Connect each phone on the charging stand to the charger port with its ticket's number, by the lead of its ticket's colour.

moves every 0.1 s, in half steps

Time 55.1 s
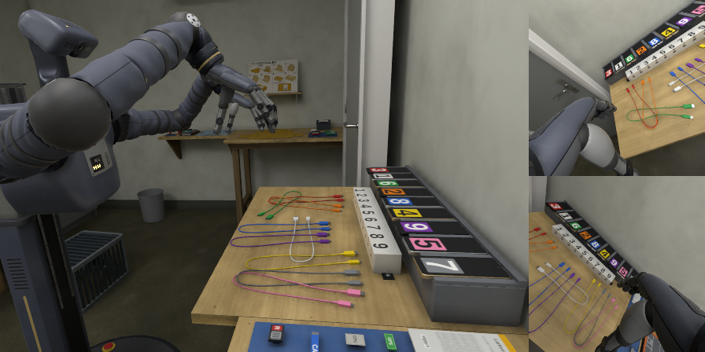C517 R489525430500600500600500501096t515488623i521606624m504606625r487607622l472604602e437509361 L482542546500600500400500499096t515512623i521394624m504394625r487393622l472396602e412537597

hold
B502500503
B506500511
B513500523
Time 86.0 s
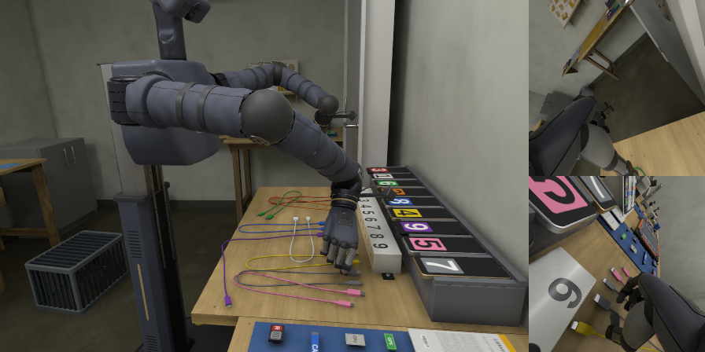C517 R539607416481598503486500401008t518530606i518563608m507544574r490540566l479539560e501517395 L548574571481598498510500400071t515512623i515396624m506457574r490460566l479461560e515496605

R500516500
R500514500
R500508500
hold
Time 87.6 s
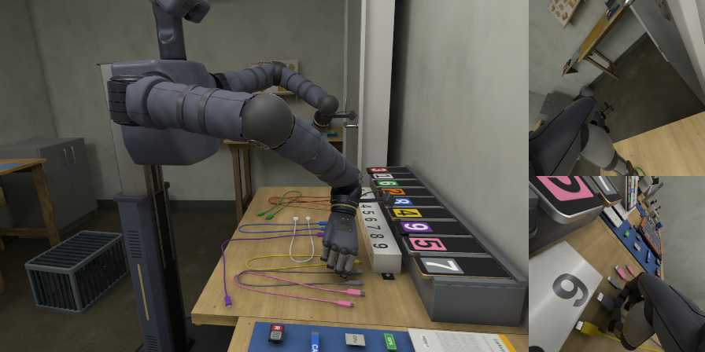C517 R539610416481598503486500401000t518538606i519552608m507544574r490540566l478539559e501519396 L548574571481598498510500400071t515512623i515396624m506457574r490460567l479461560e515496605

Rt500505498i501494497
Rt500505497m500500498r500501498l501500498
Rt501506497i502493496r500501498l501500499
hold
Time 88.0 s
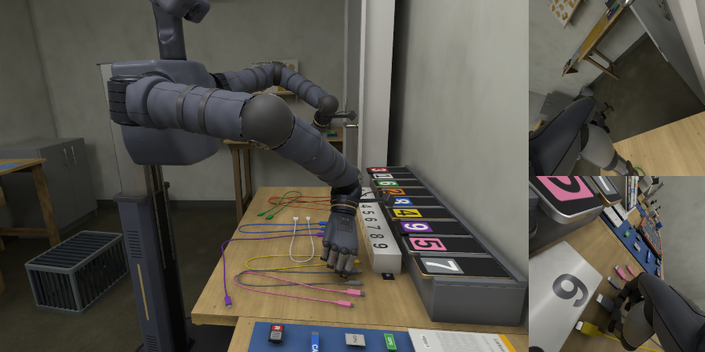C517 R539610416481598503486500401000t518538607i521551608m507544571r490541563l479539557e501519396 L548574571481598498510500400071t515512623i515396624m506457574r490460567l479461560e515496605

Rt501508496i500492495m500500499r500500499l500500499
Rt501509495m500500498r500500499
Rm500500497r500501498l500501498
Rt502510494i499491494m500500497r500501497
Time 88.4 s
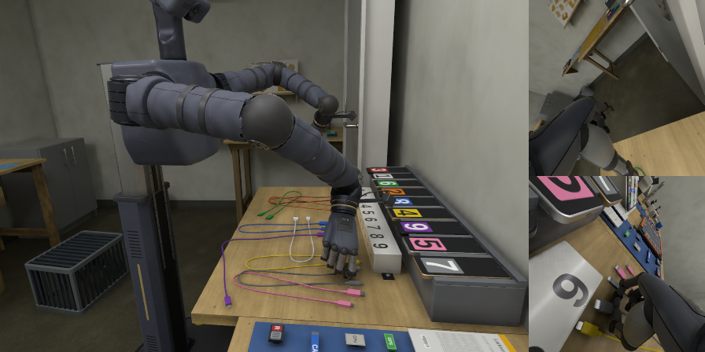C517 R539610416481598503486500401000t517538607i522550608m507544569r490541562l479540556e501519396 L548574571481598498510500400071t515512623i515396624m506457574r490460566l479461560e515496605

Rt502511494m500500497l500501498
Ri500490493r500501498l500500498
Rt504512493m500501498r500501498l500500498
Ri503489492
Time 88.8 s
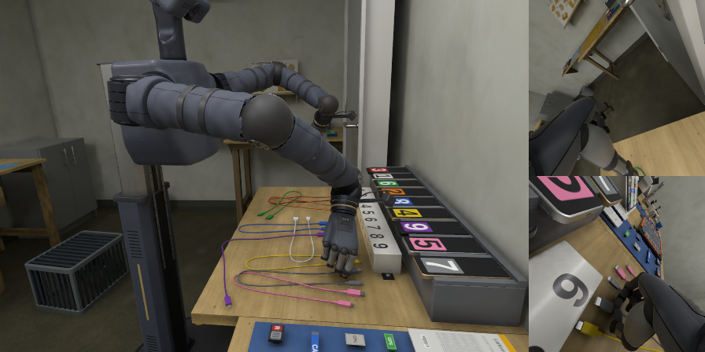C517 R539610416481598503486500401000t516538607i520551608m507544566r490542559l478541553e501519396 L548574571481598498510500400071t515512623i515396624m506457574r490460567l479461560e515496605

R500492500t503513493i502488492m500501498r500500498l500501499
R500476500t504514492i503488491
R500458507
R499444525499502502500
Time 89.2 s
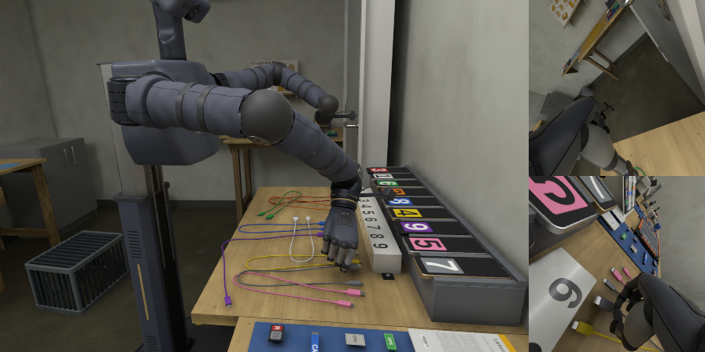C517 R539605417482598503486500401000t515538607i519550608m507545564r490542557l478542552e501516395 L548574571481598498510500400071t515512623i515396624m506457574r490460567l479461560e515496605

R501448549
R503470576e523486544
R504492595t504515491i503486490m500500499r499501499l500500499
R504500607500502500500
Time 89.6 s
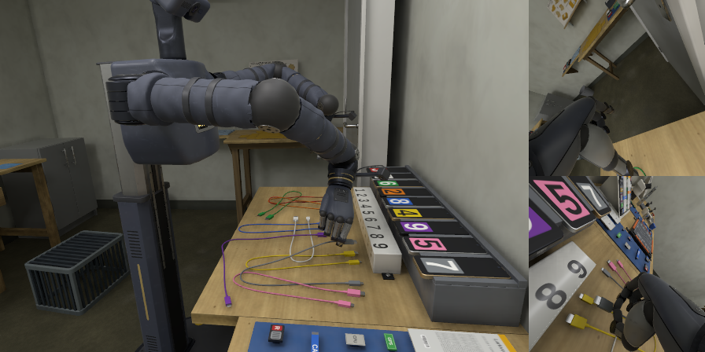C517 R540598429481598503485500401000t515538607i519550608m507545564r490542557l478542552e506513404 L548574571481598498510500400071t515512623i515396624m506457574r490460567l479461560e515496605

R506506604
R512514584t504516491
R517524557
R522530525t505518488i504484487
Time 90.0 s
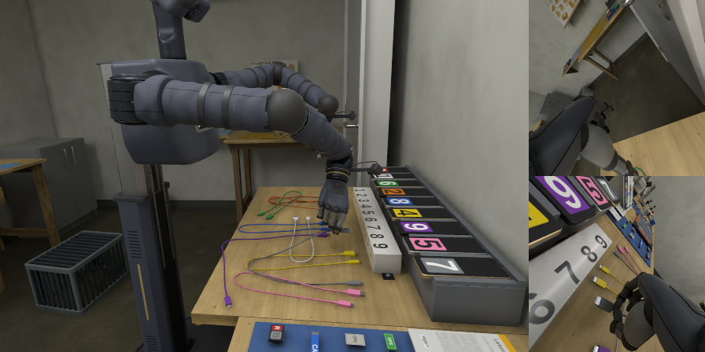C517 R542601451481598502485499401000t515538607i519550608m507545563r489543556l478542551e510519420 L548574571481598498510500400071t515512623i515396624m506457574r490460567l479461560e515496605

R519528504t505520487i504483486
R510514499
hold
hold
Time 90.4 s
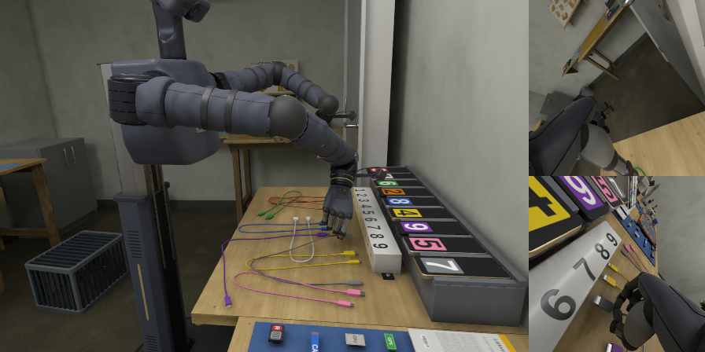C517 R545605451481598503485500401000t515538607i519550608m507545563r489543556l478542551e511521423 L548574571481598498510500400071t515512623i515396624m506457574r490460567l479461560e515496605

hold
hold
hold
R498500499500502500500
R501500498500504500500
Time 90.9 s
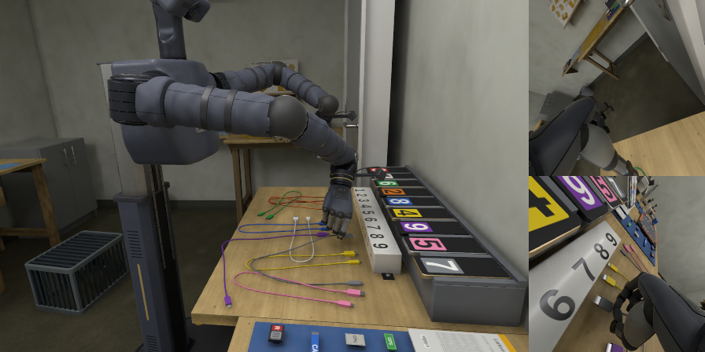C517 R545604451481598503484500401000t515538607i519550608m507545563r489543556l478542551e511521423 L548574571481598498510500400071t515512623i515396624m506457574r490460567l479461560e515496605

R508498498501514503500e498516503
R514496497501522505500e498528508
R523498493501522505500e498532515
R527498493500518504500e497528524
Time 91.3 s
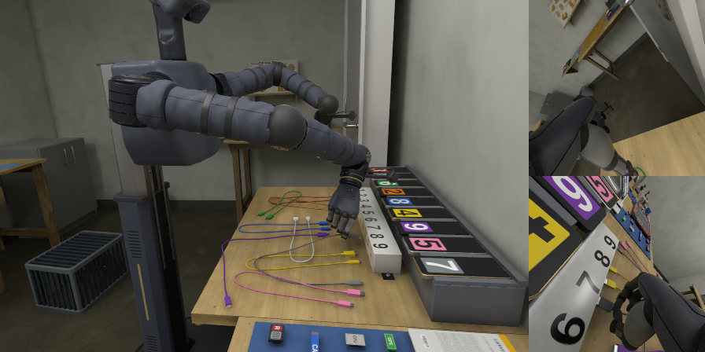C517 R549604450478597507470500405000t515538607i519550608m507545563r489543556l478542551e510526424 L548574571481598498510500400071t515512623i515396624m506457574r490460567l479461560e515496605

R521500496e497520521
R514500497t505521486i504482485e501512514
R514500497t506522485i505480484e499510509
R516500496t506524482i506478481e499508509
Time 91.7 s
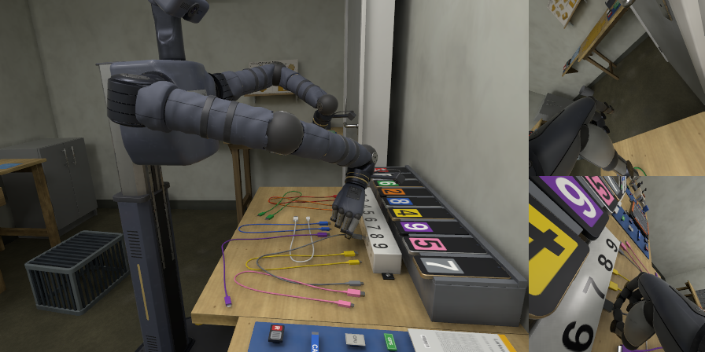C517 R550604450477597507467499405000t515539607i519551609m507545563r489543556l478542551e510530428 L547574571481598498510500400071t515512623i515396624m506457574r490460567l479461560e515496605

Rt507526479i507476477
Rt507527477i507475475
hold
hold
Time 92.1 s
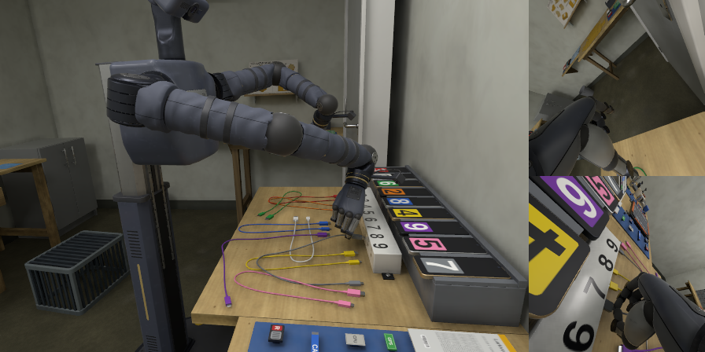C517 R551604450477597507467499405000t515540607i519551609m507545563r489543556l478542551e509530428 L547573571481598498510500400071t515512623i515396624m506457574r490460567l479461560e515496605

hold
R504500498
R497500498
R497502498
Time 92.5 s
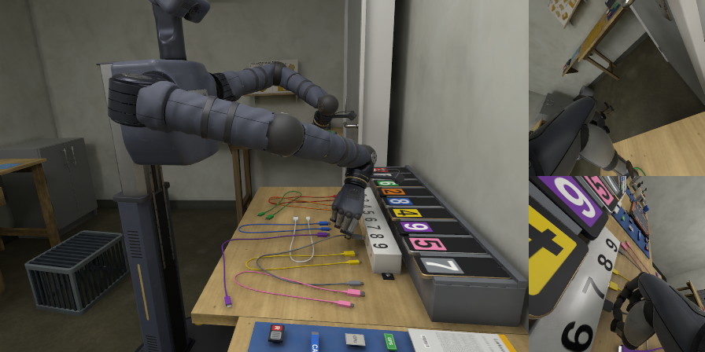C517 R550604450478597507467499405000t515540607i519551609m507545563r489543556l478542551e509530426 L548574571481598498510500400071t515512623i515396624m506457574r490460567l479461560e515496605

R498502499t506525480i506476478
R501500498t506522483i506478481
R508500498t505520485i505480484m500500501r500500501l501500501
R513500498t505517488i504483487m500499502r500499501
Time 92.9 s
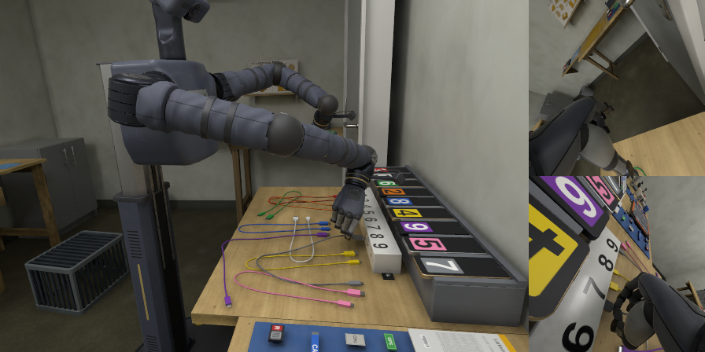C517 R550604450477597507468499405000t515540608i519551609m507545563r489543556l478542551e509530427 L547574571481598498510500400071t515512623i515396624m506457574r490460567l479461560e515496605

R515500498t504514490i503485489m500499503r500499502l501499502e502510513
hold
hold
Rt505515490i504484488m500500501r500500501l500500501
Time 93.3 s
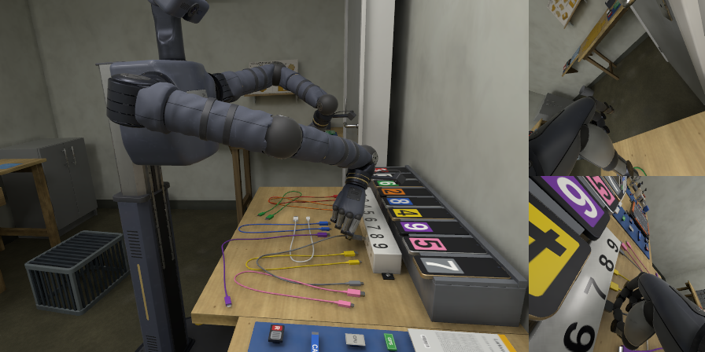C517 R551604450477597507468499405000t514539608i519551609m507544566r490542558l478541553e509532428 L547573571481598498510500400071t515512623i515396624m506457574r490460567l479461560e515496605

R514500497t505516489
Ri504483487
R504500498t505517488i504483486l501500500
R489500498
R477502503t505518487i504482485
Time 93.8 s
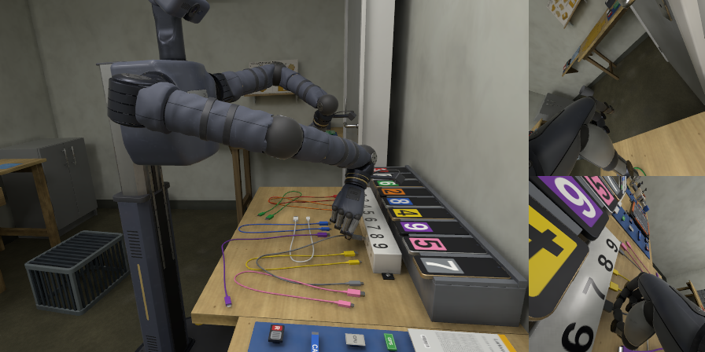C517 R550604450478597507468499405000t515539607i519551609m507544566r490542559l478541554e509531426 L548574571481598498510500400071t515512623i515396624m506457574r490460567l479461560e515496605

R469500505e501486479
R475498503t505519487i504481485e502482485
R487498502t505520486i504481484
hold
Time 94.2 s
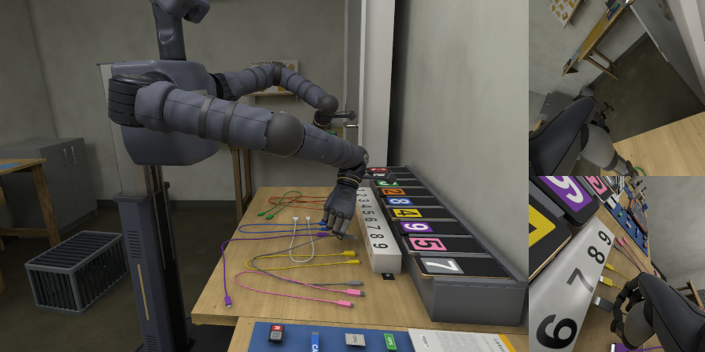C517 R545604451478597507468499405000t515539607i519551609m507544566r490542559l479541554e509529422 L547574571481598498510500400071t515512623i515396624m506457574r490460567l479461560e515496605

Rt506521485i505480483m500500499r500500499l500500499
hold
Rt506522484i505479482
hold
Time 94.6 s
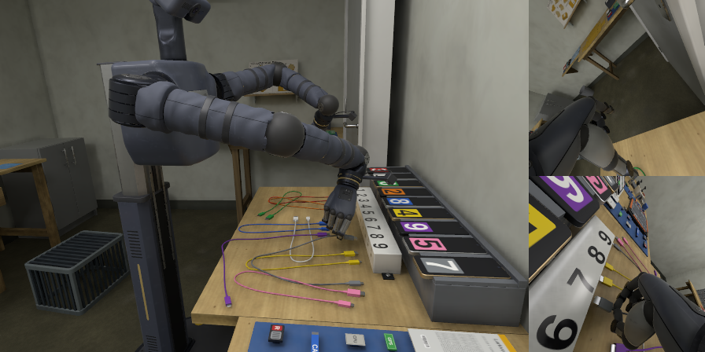C517 R545604450478597507467499405000t515539607i519551609m507544566r490542558l478541553e509529422 L548574571481598498510500400071t515512623i515396624m506457574r490460567l479461560e515496605

Rt506523483i505478481r500500499
hold
Rt507524482i506478480m500501499
hold
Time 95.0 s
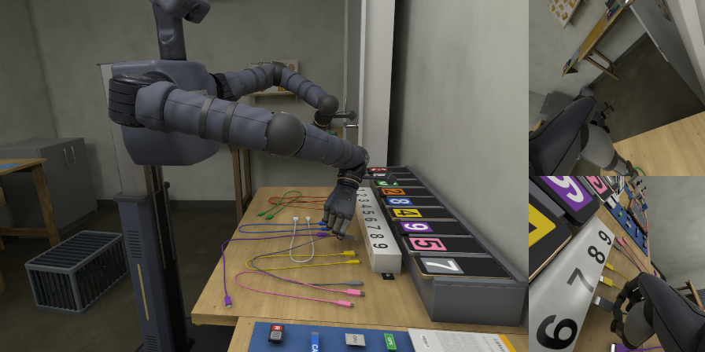C517 R545604451478597507468499405000t515539607i519551609m507544565r490542558l478541553e509529422 L548574571481598498510500400071t515512623i515396624m506457574r490460567l479461560e515496605

Rt507525481i506477479r500501499l500501499
hold
Rt507526480i506476478m500500499
hold
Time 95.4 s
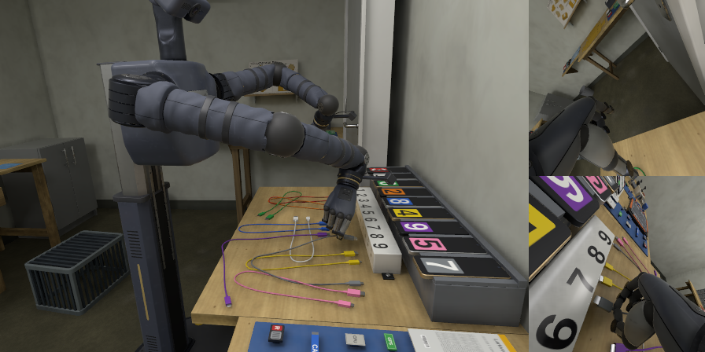C517 R545604451478597507468499405000t515539607i519551609m507545565r490543557l478542552e509529422 L548574571481598498510500400071t515512623i515396624m506457574r490460566l479461560e515496605

Rt507527479i506476477
Rt507527478i506475476r500500499
hold
hold
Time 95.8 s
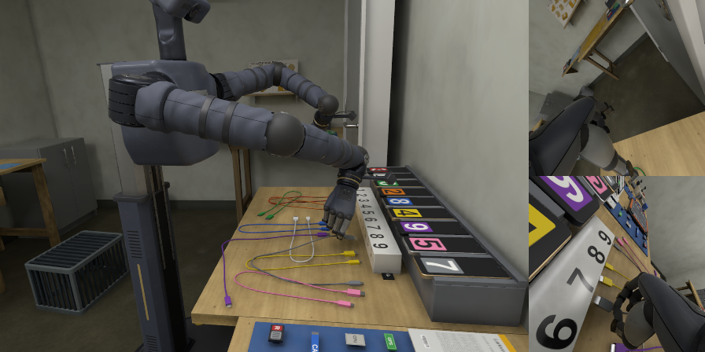C517 R545604451478597507468499405000t515540607i519551609m507545564r490543556l478542552e509529422 L548574571481598498510500400071t515512623i515396624m506457574r490460566l479461560e515496605

hold
hold
hold
hold
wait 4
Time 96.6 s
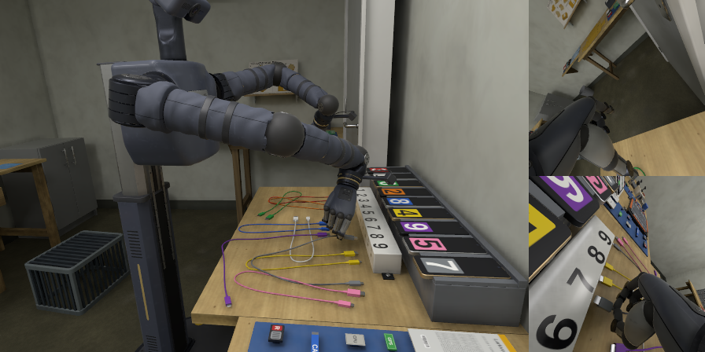C517 R545604451478597507468499405000t515540607i519551609m507545564r490543556l478542552e509529422 L548574571481598498510500400071t515512623i515396624m506457574r490460567l479461560e515496605

hold
hold
hold
hold
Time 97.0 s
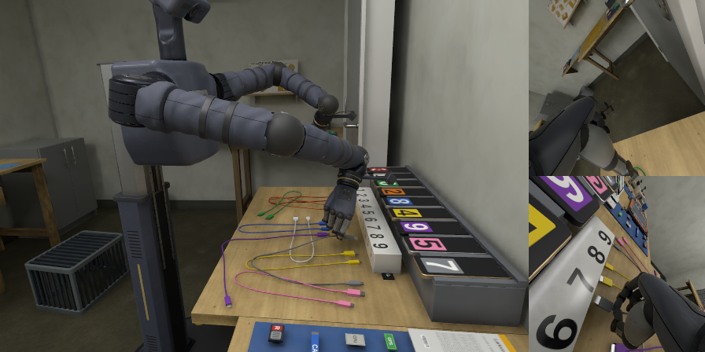C517 R545604451478597507468499405000t515540607i519551609m507545564r490543556l478542552e509529422 L548574571481598498510500400071t515512623i515396624m506457574r490460567l479461560e515496605

R503498499500504500500
R506496501500506500500
R508494502499506502500
R511494502499506502500e501508514
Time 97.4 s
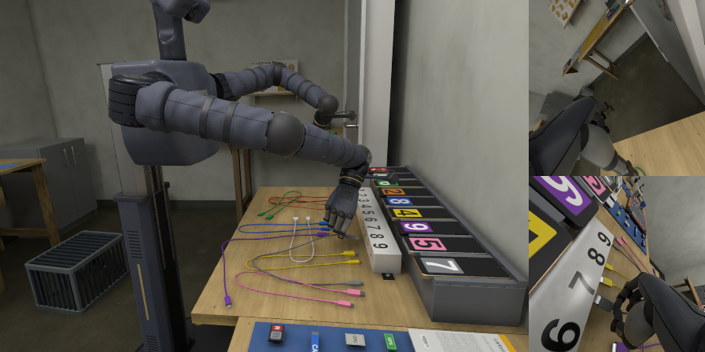C517 R547604451478597507464499407000t515540607i519551609m507545564r490543556l478542552e509529424 L548574571481598498510500400071t515512623i515396624m506457574r490460567l479461560e515496605

R518496501500506500500e499512518
R523498497500504500500e501508522
R518498497e502504520
R514498499
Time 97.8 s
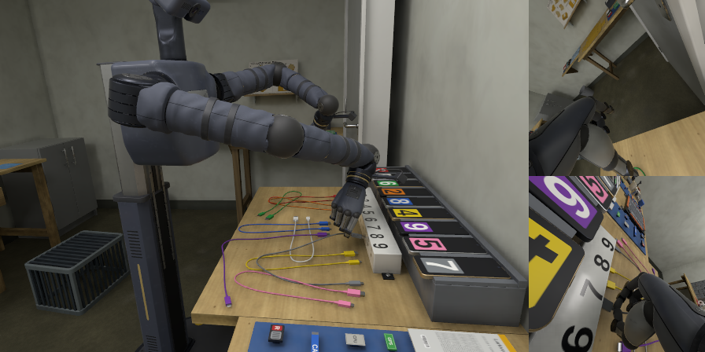C517 R550603450477597508461498408000t515540608i519551609m507545564r490543556l478542552e509531428 L548574571481598498510500400071t515512623i515396624m506457574r490460567l479461560e515496605

R513500498
R515500495
R516502493
Rt508527477i507474475m500500499l501500499
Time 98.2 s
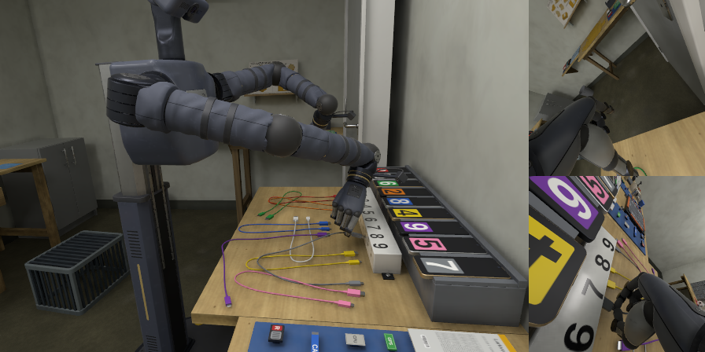C517 R551603451477597508462498408000t515540608i519551609m507545564r490543556l478542552e509531430 L547573571481598498510500400071t515512623i515396624m506457574r490460567l479461560e515496605

hold
hold
R505502496
R496502495
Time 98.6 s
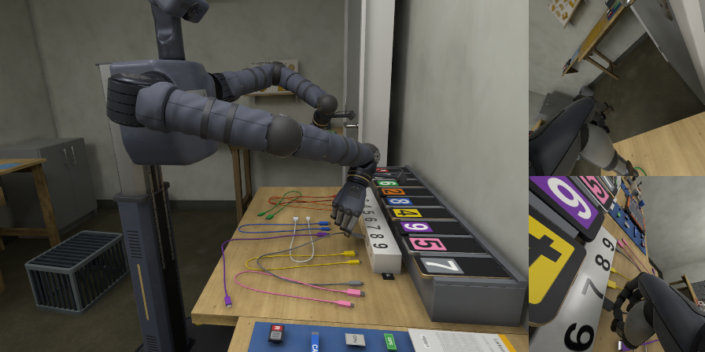C517 R551603451478597508462498408000t515540608i519551609m507545563r490543556l478542551e509531429 L547574571481598498510500400071t515512623i515396624m506457574r490460567l479461560e515496605

R495504497
R498504496
R502502497
R508500498
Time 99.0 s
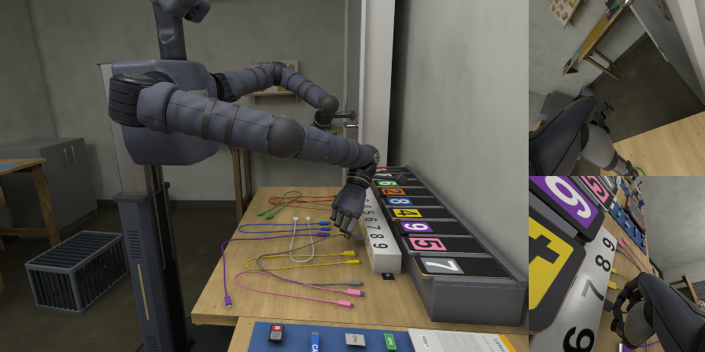C517 R550604450477597508461498408000t515540608i519551609m507545563r490543556l478542551e509532428 L548574571481598498510500400071t515512623i515396624m506457574r490460567l479461560e515496605

R513500498
R516500496
hold
hold
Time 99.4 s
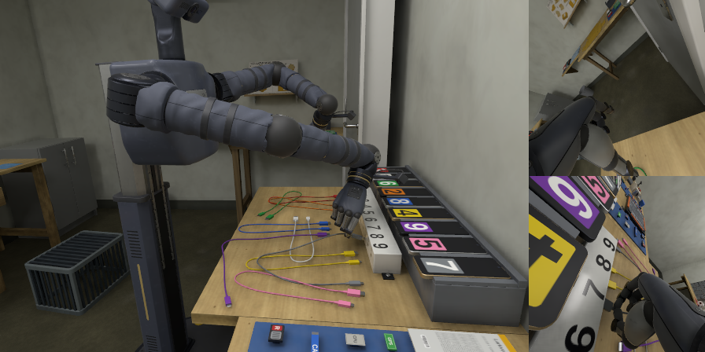C517 R551603451477597508462498408000t514540608i519551609m507545563r490543556l478542551e509532430 L547573571481598498510500400071t515512623i515396624m506457574r490460567l479461560e515496605

hold
R500502496
R488502497
R476502502
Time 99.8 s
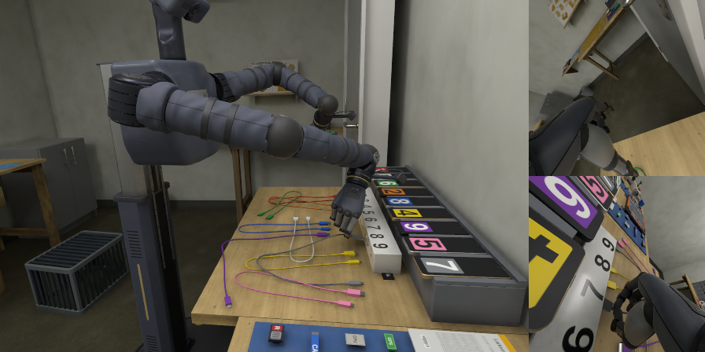C517 R550603450478597508462499408000t515540608i519551609m507545563r490543556l478542551e509531427 L547574571481598498510500400071t515512623i515396624m506457574r490460567l479461560e515496605

R469500505
R477498503e499494483
hold
R500500500
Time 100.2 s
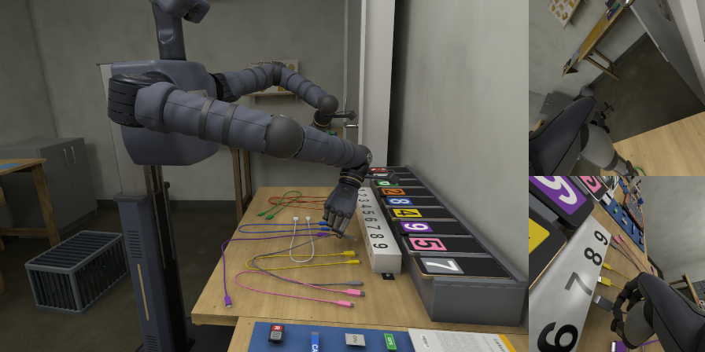C517 R546604451478597508462499408000t515540608i519551609m507545563r490543556l478542551e509531423 L547574571481598498510500400071t515512623i515396624m506457574r490460567l479461560e515496605

hold
hold
R500498500499496495500
R502500501497492489500e502484492
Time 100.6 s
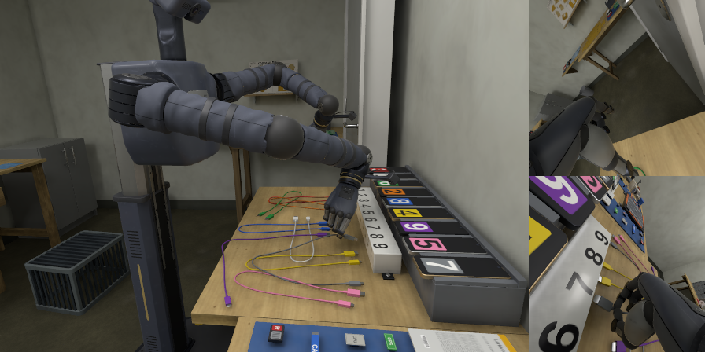C517 R546604451479597507463499407000t515540608i519551609m507545563r490543556l478542551e509531423 L548574571481598498510500400071t515512623i515396624m506457574r490460567l479461560e515496605

R503502499497488486500e503474488
R504502498497486482500
R504500498496484479500
R504500498495484481500
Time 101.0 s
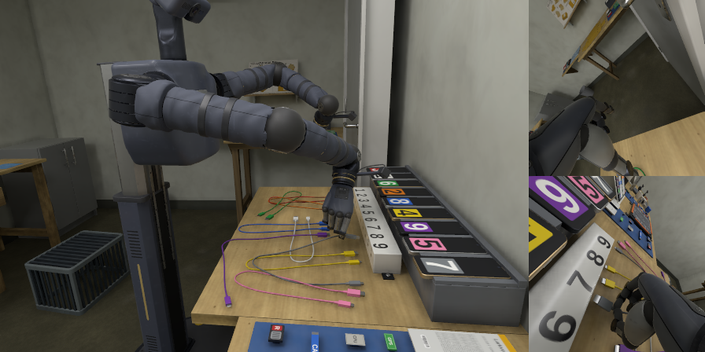C517 R547604451491600503472500404000t515540608i519551609m507545563r490543556l478542551e509526420 L548574571481598498510500400071t515512623i515396624m506457574r490460567l479461560e515496605

R511502497497488486500
R518500497500494493500
R518500497500498496500
R514500497
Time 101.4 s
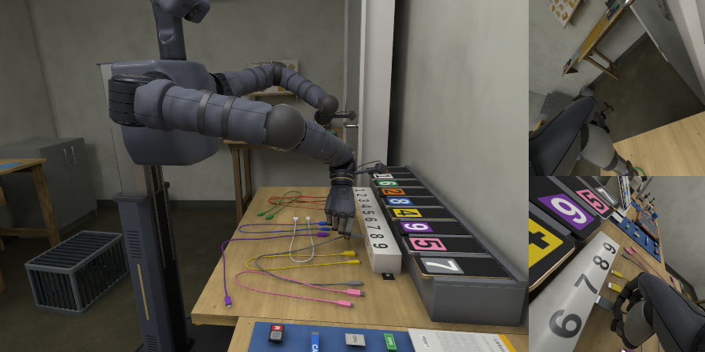C517 R551604450499600501478501402000t515540608i519551609m507545563r490543556l478542551e509525419 L548574571481598498510500400071t515512623i515396624m506457574r490460567l479461560e515496605

R511500497
R511500497
R511500497
hold
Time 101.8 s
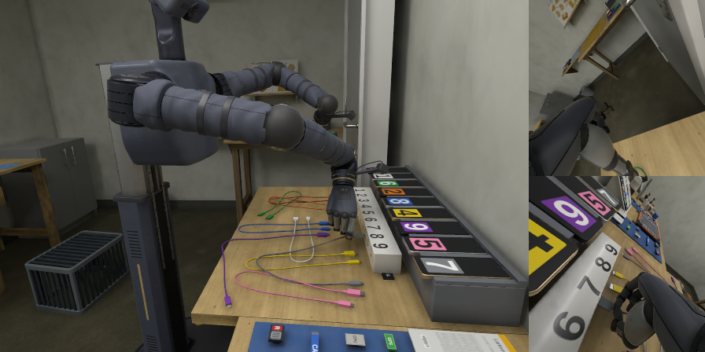C517 R551604450499600501478501402000t515540608i519551609m507545563r490543556l478542551e509526420 L547573571481598498510500400071t515512623i515396624m506457574r490460567l479461560e515496605

hold
R514500497
R518498497
R520498498
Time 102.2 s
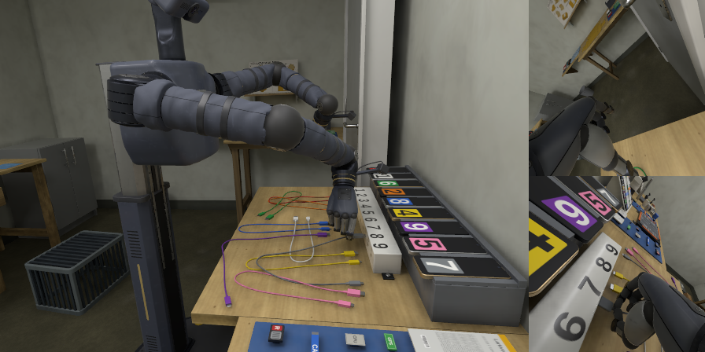C517 R551604449498600501478501402000t515540608i519551609m507545563r490543556l478542551e509526420 L547573571481598498510500400071t515512623i515396624m506457574r490460567l479461560e515496605

R523498497
hold
hold
hold
